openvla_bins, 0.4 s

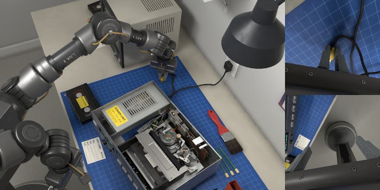R -216 257 976, 0 61 79, -37 74 -56, 110. L 95 -83 1539, 1 58 81, 94 26 -20, 13. Camera 1184, 0 -61 -79

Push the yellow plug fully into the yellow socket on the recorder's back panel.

128 128 128 128 128 128 255 127 119 115 128 128 128 0
